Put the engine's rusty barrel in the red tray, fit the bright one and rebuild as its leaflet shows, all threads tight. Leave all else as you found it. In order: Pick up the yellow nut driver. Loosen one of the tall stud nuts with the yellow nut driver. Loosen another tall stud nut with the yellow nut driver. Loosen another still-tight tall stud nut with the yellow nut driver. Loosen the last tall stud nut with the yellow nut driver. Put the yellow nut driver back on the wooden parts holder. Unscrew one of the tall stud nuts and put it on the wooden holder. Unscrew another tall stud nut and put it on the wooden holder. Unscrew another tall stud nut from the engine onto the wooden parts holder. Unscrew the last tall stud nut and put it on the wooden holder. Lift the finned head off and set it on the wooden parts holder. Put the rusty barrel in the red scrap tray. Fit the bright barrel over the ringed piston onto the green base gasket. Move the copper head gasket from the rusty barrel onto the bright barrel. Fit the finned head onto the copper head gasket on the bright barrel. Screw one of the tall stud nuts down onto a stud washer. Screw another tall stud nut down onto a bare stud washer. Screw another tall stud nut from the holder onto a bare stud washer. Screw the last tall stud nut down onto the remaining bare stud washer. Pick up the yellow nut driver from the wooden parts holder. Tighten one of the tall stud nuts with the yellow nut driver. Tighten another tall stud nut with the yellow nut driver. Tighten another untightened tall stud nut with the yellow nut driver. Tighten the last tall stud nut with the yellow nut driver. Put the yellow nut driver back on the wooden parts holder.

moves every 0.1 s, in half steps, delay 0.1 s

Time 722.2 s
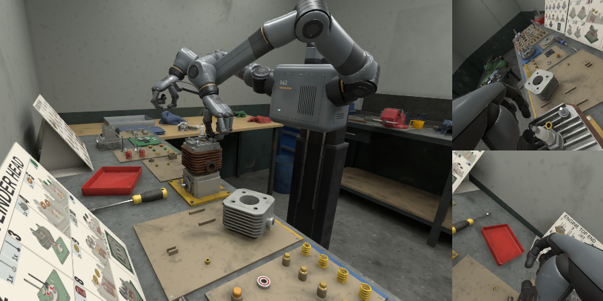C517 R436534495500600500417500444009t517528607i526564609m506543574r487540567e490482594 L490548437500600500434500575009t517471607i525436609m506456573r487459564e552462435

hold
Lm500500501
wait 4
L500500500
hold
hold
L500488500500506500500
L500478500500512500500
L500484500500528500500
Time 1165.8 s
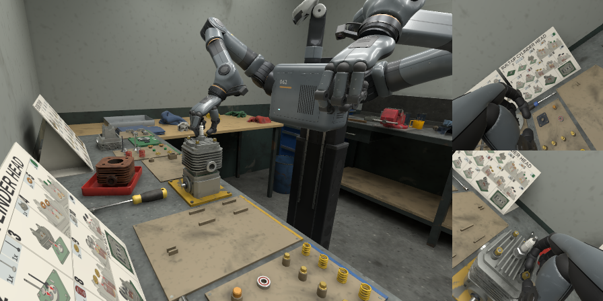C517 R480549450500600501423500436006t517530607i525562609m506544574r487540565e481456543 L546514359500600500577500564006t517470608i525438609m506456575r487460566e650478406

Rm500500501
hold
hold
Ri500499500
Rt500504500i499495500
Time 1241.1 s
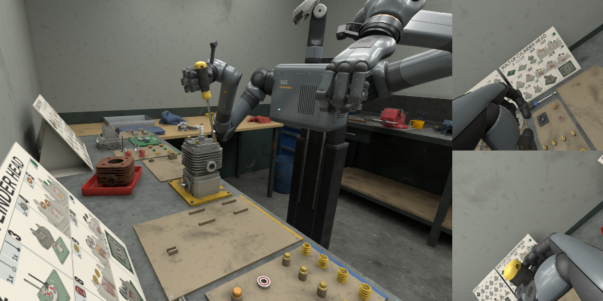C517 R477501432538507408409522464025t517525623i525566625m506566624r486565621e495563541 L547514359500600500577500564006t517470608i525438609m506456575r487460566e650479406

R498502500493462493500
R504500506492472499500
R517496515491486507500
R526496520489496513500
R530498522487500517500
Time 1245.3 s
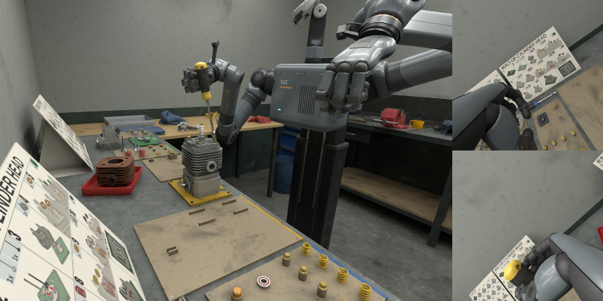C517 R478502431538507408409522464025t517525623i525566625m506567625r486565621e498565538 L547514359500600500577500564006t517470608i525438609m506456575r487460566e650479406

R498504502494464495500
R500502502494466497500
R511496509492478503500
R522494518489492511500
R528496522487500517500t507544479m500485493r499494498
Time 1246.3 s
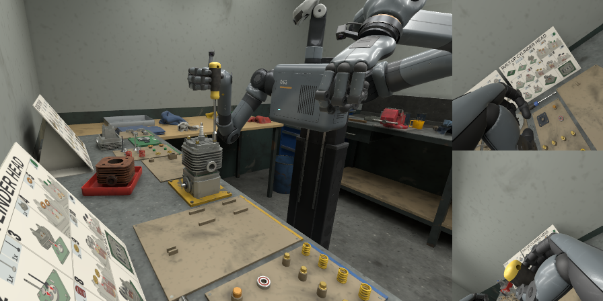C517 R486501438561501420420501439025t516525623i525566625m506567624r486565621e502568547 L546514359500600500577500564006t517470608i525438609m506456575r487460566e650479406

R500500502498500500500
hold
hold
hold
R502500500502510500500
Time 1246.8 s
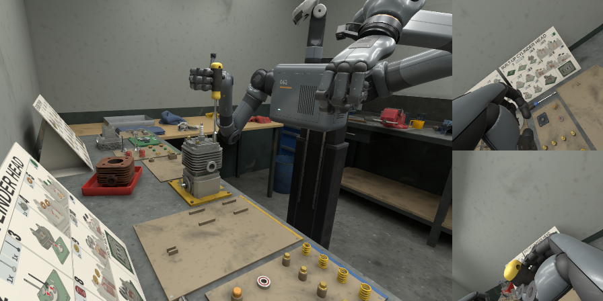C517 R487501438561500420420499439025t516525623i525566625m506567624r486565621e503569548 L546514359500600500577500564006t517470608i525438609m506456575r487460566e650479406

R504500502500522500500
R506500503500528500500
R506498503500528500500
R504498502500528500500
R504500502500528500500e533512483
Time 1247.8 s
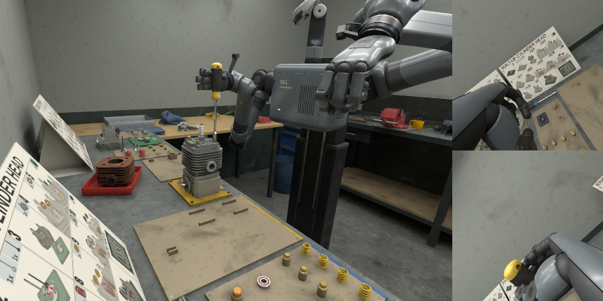C517 R487502439517501401401499483025t517525623i525566625m506567624r486565621e516574542 L547514359500600500577500564006t517470608i525438609m506456575r487460566e650479406

R504500500500528500500e493496487
R504500500500528500500e491494485
R504500500500528498500r499495499e496496476
R506500500500526498500e492494475
R506500498500526500500e480488474
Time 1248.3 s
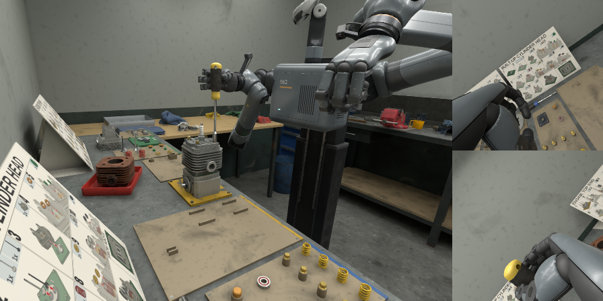C517 R488502439491501400400499509025t517525623i525566625m506567624r486565621e514573537 L546514359500600500577500564006t517470608i525438609m506456575r487460566e650479406

R504500498500528500500r499494498e472484472
R504500498500528500500e471480468
R504500498500528500500e471478466
R504500498500528500500r499495499e473476462
R504500498500528500500
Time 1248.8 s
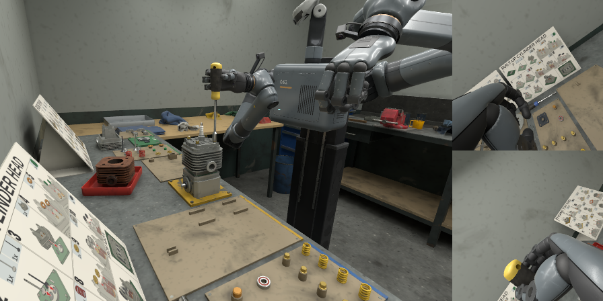C517 R488502438468500405405499532025t517525623i525566625m506567624r486565621e508569530 L546514359500600500577500564006t517470608i525438609m506456575r487460566e650478406

R504500498500528500500
R504500496500528500500i498472488r499494499e508488455
R504500496500526500500r499494498
R502500498500516500500
hold
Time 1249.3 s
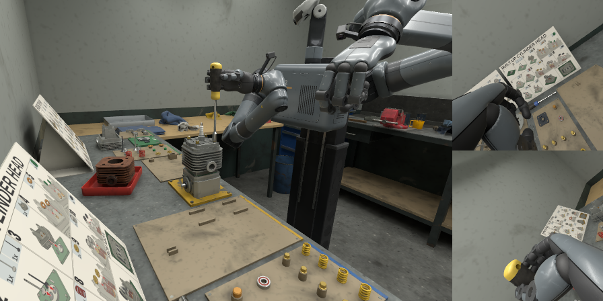C517 R488502438444500417417499556025t517525623i525566625m506567624r486565621e508565518 L547514359500600500577500564006t517470608i525438609m506456575r487460566e650479406

Rr499495499
hold
R500500500500502498500
R502500498500508500500r499494498
R502500498500516500500
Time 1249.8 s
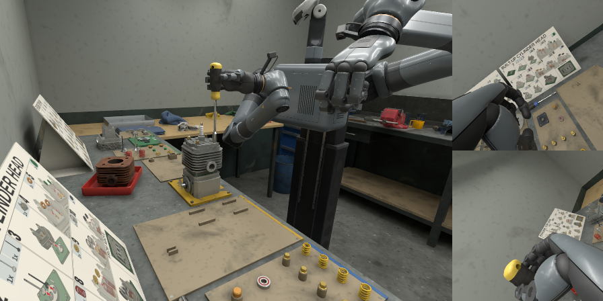C517 R488502438443501418418499557025t517525623i525566625m506567624r486565621e508565518 L547514359500600500577500564006t517470608i525438609m506456575r487460566e650479406

R502500498500520500500
R502500498500520500500r499495499
R502500498498518500500r499495499
R502500498498518500500r499495499
R502500498500520500500t507544479r499494498
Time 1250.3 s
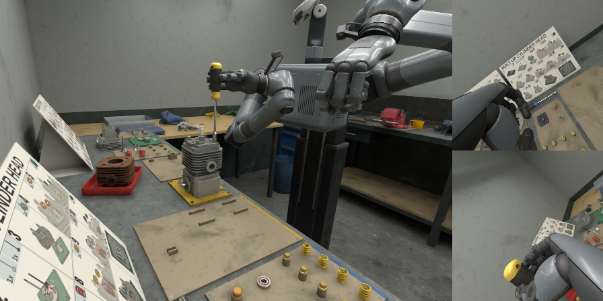C517 R489502438430500429429499570025t517525623i525566625m506567624r486565621e511562510 L547514359500600500577500564006t517470608i525438609m506456575r487460566e650479406

R500500498500520500500e502484474
R500500498500520500500
R502500498500520500500r499495499e500480476
R502500498498520500500r499495499e510486477
R500500498498518500500r499495499e524496480
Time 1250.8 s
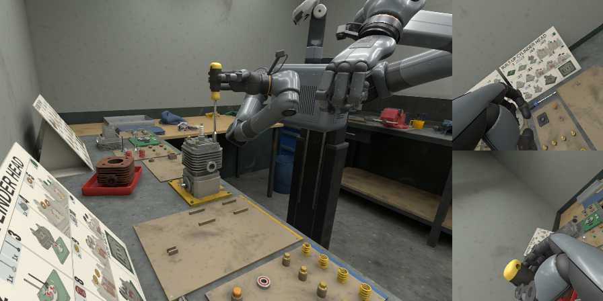C517 R489502438419501441441499581025t517525623i525566625m506567624r486565621e512558505 L547514359500600500577500564006t517470608i525438609m506456575r487460566e650479406

R500500498500512498500r499494498
hold
hold
Rr499494498
R498500500500500500500r499494498
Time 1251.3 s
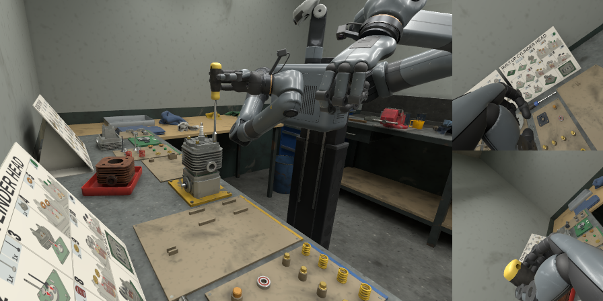C517 R489502438415501448448499585025t517525623i525566625m506567624r486565621e515558502 L547514359500600500577500564006t517470608i525438609m506456575r487460566e650479406

R498500502500492500500r499495499e487504511
R498498504500484500500r499495499e476504520
R498496502500488500500r499495499e475496512
R498490502r499494498
R500486500r499494498
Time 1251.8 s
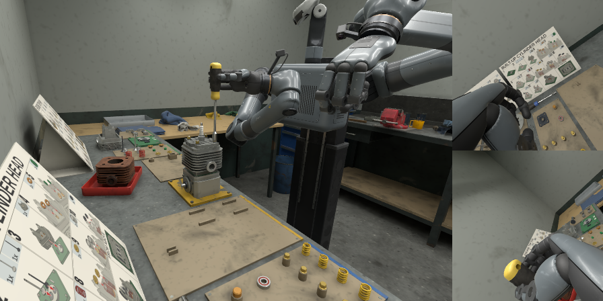C517 R488501438419501441441499581025t517525623i525566625m506567624r486565621e511557504 L546514359500600500577500564006t517470608i525438609m506456575r487460566e650479406

R502484500r499495499
R502488500r499495499
R498492502498498500500
R492496503498492498500r499494498
R484498505500482494500r499494498
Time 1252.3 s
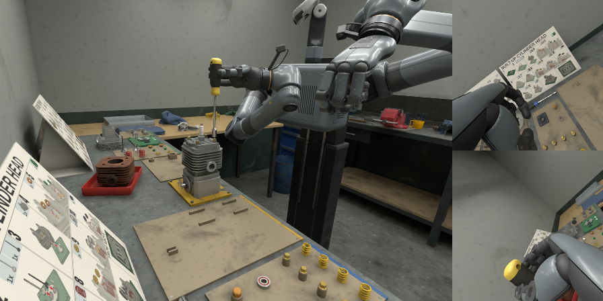C517 R488498438420501440440500580025t517525623i525566625m506567624r486565621e510557504 L547515359500600500577500564006t517470608i525438609m506456575r487460566e650479406

R476500506499468488500r499494498
R468500507499456486500r499495499e486526547
R462500505499450484500r499495499e486526553
R460502501497448482500r499495499e489526555
R464504497497450482500r499494498e475514556
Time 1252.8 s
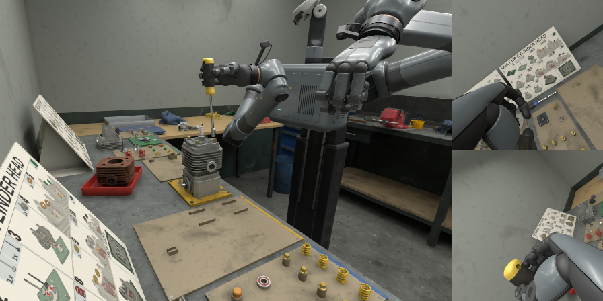C517 R482499438443508418419508557025t517525623i525566625m506567624r486565621e508562513 L547514359500600500577500564006t517470608i525438609m506456575r487460566e650479406

R467504495499454484500e458502556
R478502496499466488500e469500541
R486502497499478492500r499495498e488502523
Rr499495499
R500498500500496500500r499495499
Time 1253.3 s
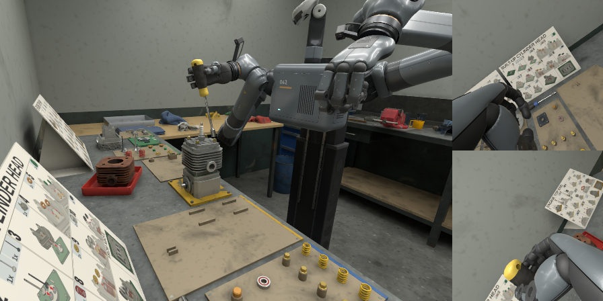C517 R475500437478511403405521524025t517525623i525566625m506567624r486565621e502564525 L546514359500600500577500564006t517470608i525438609m506456575r487460566e650478406

Rr499495499
Rr499494498
R498500502
R500504504500502500500
R502508504r499494498
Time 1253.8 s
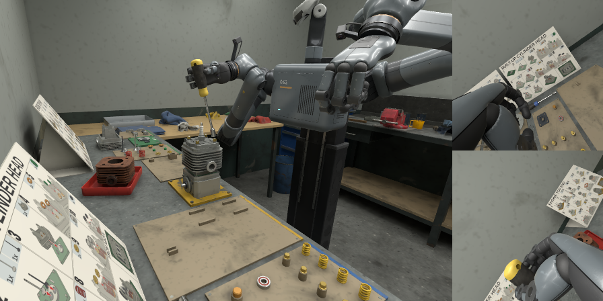C517 R475500437479511403405521523025t517525623i525566625m506566624r486565621e502564526 L546514359500600500577500564006t517470608i525438609m506456575r487460566e650478406

R502508502r499495498
R502508502r499495499
Rr499495499
R500502500498498500500r499495499
R498502500496484500500r499494498
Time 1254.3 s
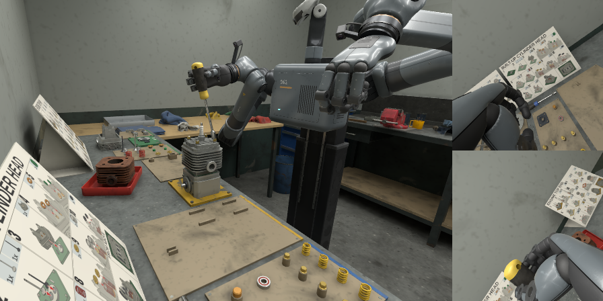C517 R476502437478511403405521523025t517525623i525566625m506567624r486565621e503565527 L546514359500600500577500564006t517470608i525438609m506456575r487460566e650478406

R496502502494472499500
R496502504492466497500
R498502504490464497500r499494498
R498502502492464499500r499494498
R500502500492466501500r499494498
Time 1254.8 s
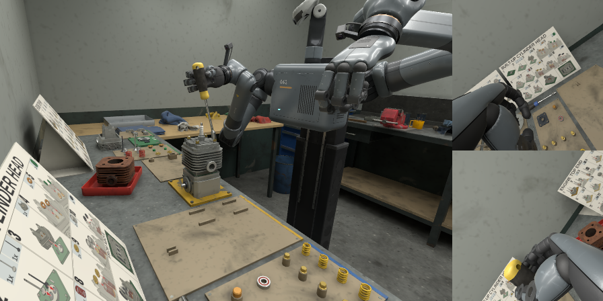C517 R476502437502504400403523499025t517525623i525566625m506567624r486565621e504568536 L546514359500600500577500564006t517470608i525438609m506456575r487460566e650478406

R514498503493478509500r499494498
R527494508495492516500r499494498
R533494509496500518500r499494498
R535496507496500520500r499494498
R533498505496500520500r499494498
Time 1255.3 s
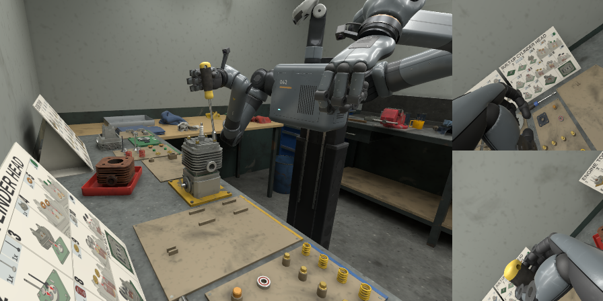C517 R482501438518500402402510482025t517525623i525566625m506567624r486565621e507571545 L547514359500600500577500564006t517470608i525438609m506456575r487460566e650479406

R529498506496500518500r499494498
R518500504499500510500r499495499
R506500501500500504500r499495499
R500500500r499494498
Rr499494498
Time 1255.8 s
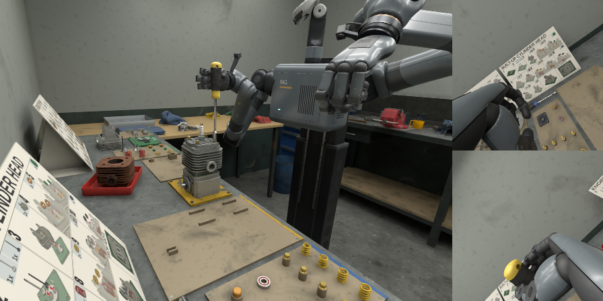C517 R487501439518501402402498482025t517525623i525566625m506567624r486565621e509572547 L547514359500600500577500564006t517470608i525438609m506456575r487460566e650479406

Rr499494498
Rr499495498
R500500502500502500500r499495498
R502500502500512500500r499495499
R504500502500522500500t506544479r499495499
R506500500500526500500r499495499
R508500499500528500500r499494498e519506468
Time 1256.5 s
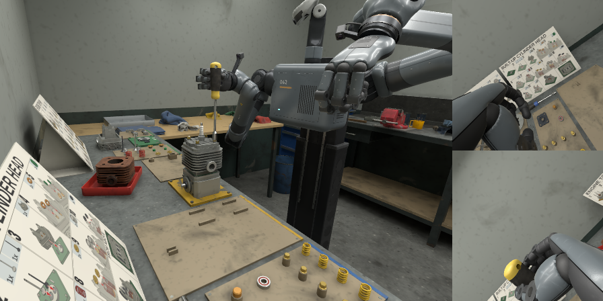C517 R487501440510501400401498490025t517525623i525566625m506566624r486565621e512573544 L546514359500600500577500564006t517470608i525438609m506456575r487460566e650479406

R506502500500528500500r499494498e502498474
R504502500500526500500r499494498e488492477
R502502500500520500500r499494498
R502502500500514500500r499494498
R502502500500512498500r499494498e501498486
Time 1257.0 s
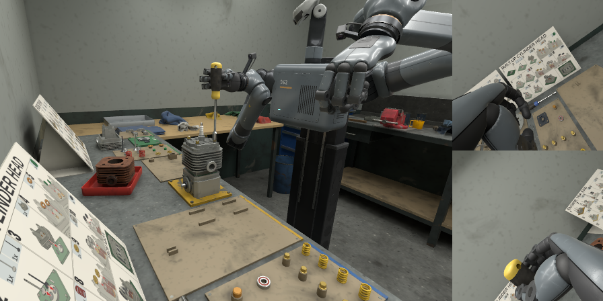C517 R488501439487501401401498513025t517525623i525566625m506567625r486565621e513573537 L547514359500600500577500564006t517470608i525438609m506456575r487460566e650479406

R502502500502512498500r499494498
R500502500502510500500r499494498e491494489
R500502500500512500500r499494498e487492491
R502504500500518500500r499494498e480488482
R504504498500526500500r499494498e475482470
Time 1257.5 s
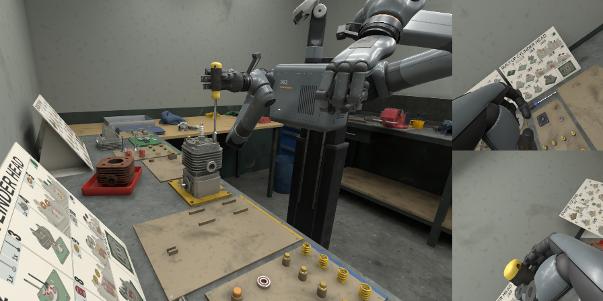C517 R488501439476500403403498524025t517525623i525567625m506567625r486565621e510571533 L547514359500600500577500564006t517470608i525438609m506456575r487460566e650479406

R504504498502530500500r499494498e473476462
R502504496502528498500r499494498e475474460
R500504498500522498500r499494498
R500504498500516500500r499494498
R500504500502512500500r499494498
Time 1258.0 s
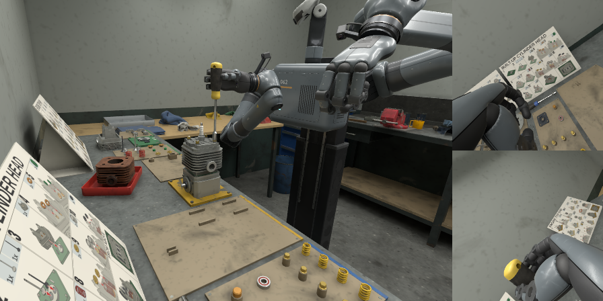C517 R488501439456500410410498544025t517525623i525567625m506567625r486565621e506566525 L547515359500600500577500564006t517470608i525438609m506456575r487460566e650478406

R500504500502512498500r499494498
R500504498502512498500r499494498
R500504498502512500500t506543480r499494498
R500504498502512500500r499494498
R500504498500512498500r499494498e500494482
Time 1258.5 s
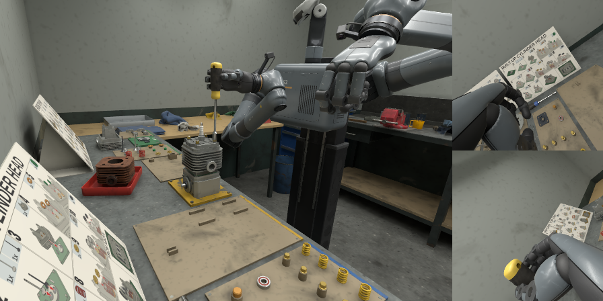C517 R489501439449500414414498551025t517525623i525567625m506567625r486565621e507565521 L547514359500600500577500564006t517470608i525438609m506456575r487460566e650478406

R500504500500512498500t505543480r499494498
R500504498502512500500r499494498
R500504498502512500500r499494498
R500504498500514498500r499494498
R500504498500520498500r499494498
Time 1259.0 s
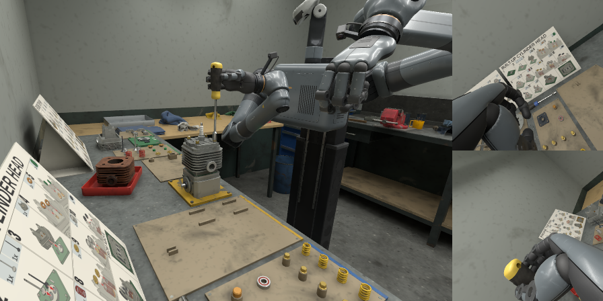C517 R489501439441500419419498559025t517526623i525567625m506567625r486565621e508564517 L547514359500600500577500564006t517470608i525438609m506456575r487460566e650479406

R500504498502526498500r499493498
R500504496502522498500r499493498
R500504498500516498500r499493498
R500504500500514500500r499493498
R498504500502514500500r499493498
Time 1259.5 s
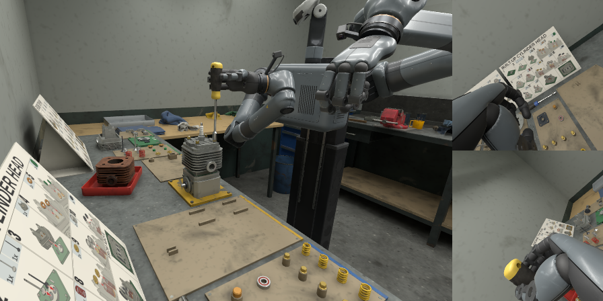C517 R489501439430500429429499570025t517526623i525567625m506567625r486566621e510562511 L547514359500600500577500564006t517470608i525438609m506456575r487460566e650479406

R498500500500500500500r499493498
Rr499493498
Rr499493498
Rr499493498
Rr499493498
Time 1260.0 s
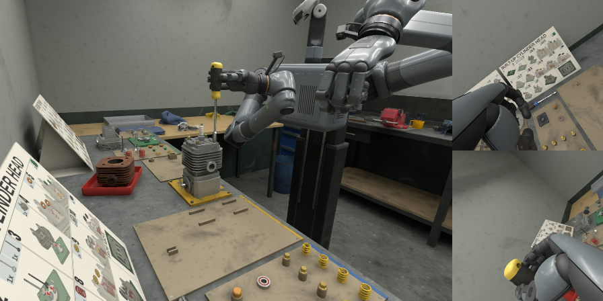C517 R489501439430500429429498570025t517526623i525567625m506567625r486566621e510562511 L547514359500600500577500564006t517470608i525438609m506456575r487460566e650479406

Rr499493498
R500500500500504500500m500484493r499493498
R500500502500506500500r499493498
R500500502500508500500r499493498
R500500500500510500500t505542481r499493498
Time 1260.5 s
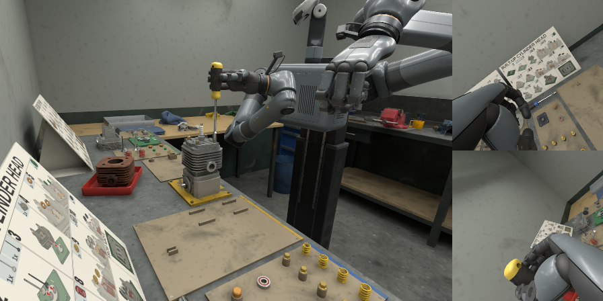C517 R489501439429500430430498571025t517526623i525567625m506567625r486566621e510562510 L547514359500600500577500564006t517470608i525438609m506456575r487460566e650479406

R500500500500510500500r499493498
R500500500500510500500r499493498e515498487
R500500502500498500500i498471487r499492498e500500502
R500500502500496500500r499492497
Rr499492497
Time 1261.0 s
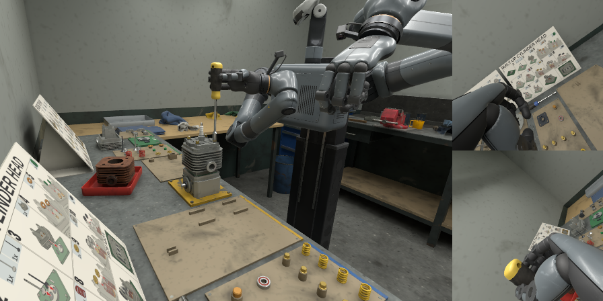C517 R489501439428500430430498572025t517526623i525567625m506567625r486566622e511561510 L547514359500600500577500564006t517470608i525438609m506456575r487460566e650478406

Rr499492497
Rr499493498
R500500500500500500500r499493498
R496500504500488500500t506542481r499493498
R495498506500480500500r499493498
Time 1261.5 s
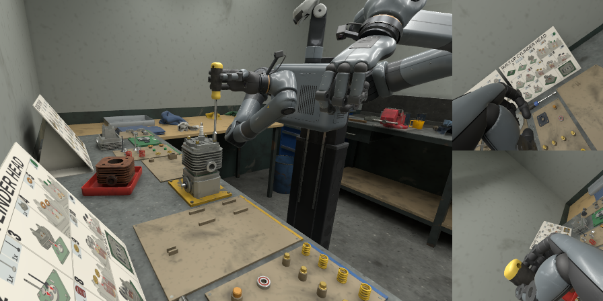C517 R489501438430500429429498570025t517526623i525567625m506567625r486566621e510562512 L547515359500600500577500564006t517470608i525438609m506456575r487460566e650478406

R496494504500486500500r499493498
R500490502r499493498
R502484500r499494498
R504482500t506544480r499494498
R502490502r499494498
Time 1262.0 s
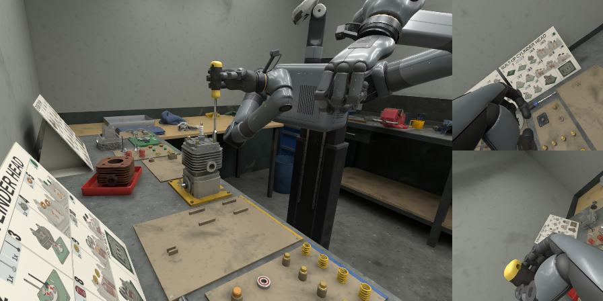C517 R489499439436500423423498564025t517525623i525566625m506566624r486565621e510562513 L546515359500600500577500564006t517470608i525438609m506456575r487460566e650478406

R498496502500498500500r499494498
R490496497500488498500r499494498
R481498492502478496500r499494498
R473498488503464494500r499495498e479510538
R469496485505452494500r499495498e462504551
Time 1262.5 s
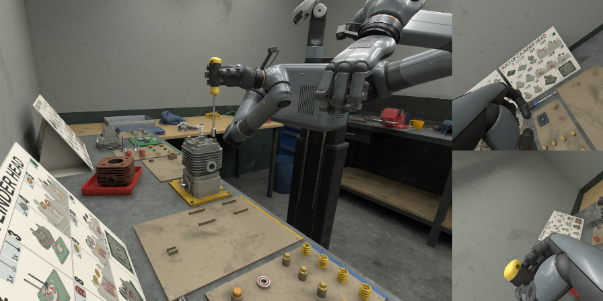C517 R487498438443502418418499557025t517525623i525566625m506566624r486565621e509563515 L546515359500600500577500564006t517470608i525438609m506456575r487460566e650478406

R464496481505446492500r499495499e463504557
R462498477505442492500r499495499e472504552
R464498473505442492500r499495499e476502546
R465498471505442492500r499494498e471492541
R465502471505442490500r499494498e465484537
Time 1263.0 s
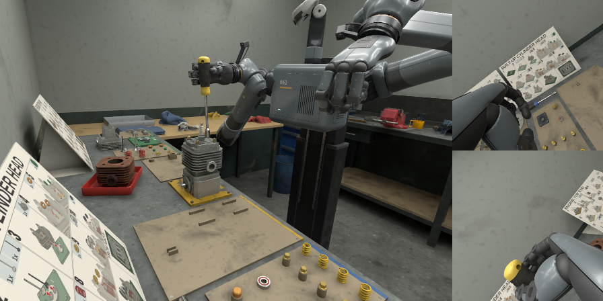C517 R478498430495509401400506506025t516525623i525566625m506566624r486565621e499563530 L546514359500600500577500564006t517470608i525438609m506456575r487460566e650479406

R463506471507442489500r499494498
R463506471505442492500r499495498
R467504469505442492500r499495499
R471504470505446492500r499495499
R476504476505454492500t507544480r499495499
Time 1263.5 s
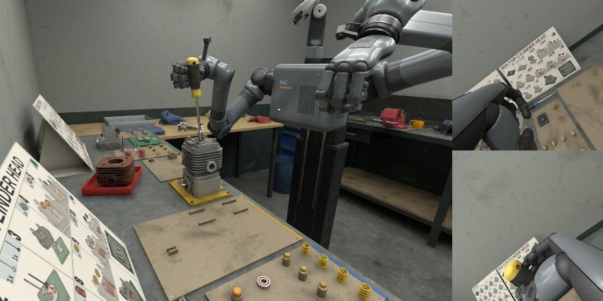C517 R472499422543512411410515459025t516525623i525566625m506566624r486565621e489557536 L546514359500600500577500564006t517470608i525438609m506456575r487460566e650479406

R483502483503466494500r499494498
R489500489502478496500r499494498
Rr499494498
Rr499495499
Rr499495499
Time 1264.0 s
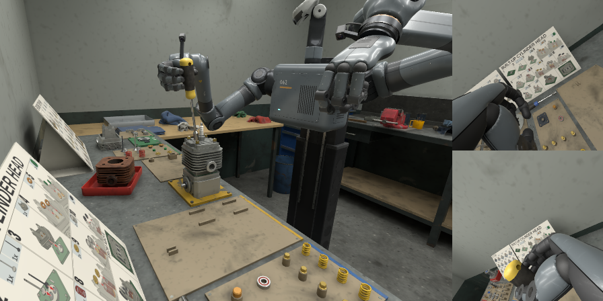C517 R468500419566511426426520436025t516524623i525566625m506566624r486565621e482549534 L546515359500600500577500564006t517470608i525438609m506456575r487460566e650479406

Rr499495499
R500500502500502500500r499494498
R497504506502510498500r499494498
R495506508502514498500r499494498
R499506506500510498500r499495498
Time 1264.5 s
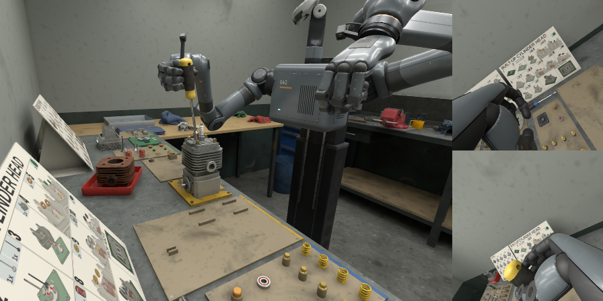C517 R468501419563511423423521440025t516524623i525566625m506566624r486565621e483550536 L546515359500600500577500564006t517470608i525438609m506456575r487460566e650479406

R502504502r499495498
R500504500500500500500r499495499
R500502498500494500500r499495499
R498502498498482496500r499495499
R496502500497470492500r499495498
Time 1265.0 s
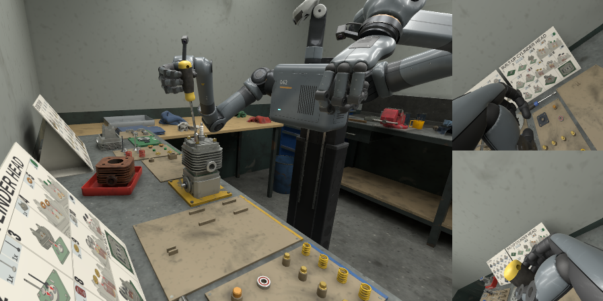C517 R468502420563510423423522439025t517524623i525566625m506566624r486565621e483550536 L547514359500600500577500564006t517470608i525438609m506456575r487460566e650479406

R496502500497464492500r499495498
R496502500497464492500i498473488r499495498
R498502498495464492500r499495499
R500500504494468495500r499495499
R507496515490482503500r499495499
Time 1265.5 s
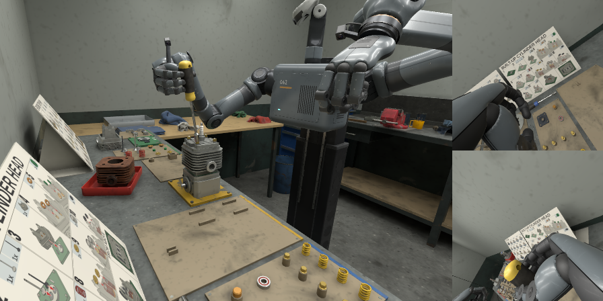C517 R468502420585501448449523417025t516524623i525566625m506566624r486565621e481545530 L546514359500600500577500564006t517470608i525438609m506456575r487460566e650479406

R514494527485494507500r499494498
R517496533481500510500r499494498
R515498533481500510500r499494498
R514500529483500509500t508544479r499495499
R512500523485500507500r499495499
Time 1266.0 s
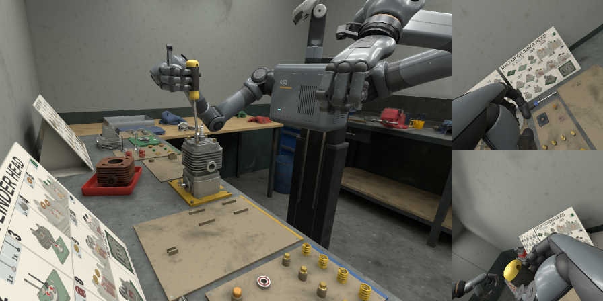C517 R471501427587501452452506413025t516524623i525566625m506566624r486565621e485552534 L547514359500600500577500564006t517470608i525438609m506456575r487460566e650479406

R507500513r499495499
Rr499494498
R500500502500500500500r499494498
Rr499494498
Rr499495499
Rr499495499
R502500500500502500500r499495498
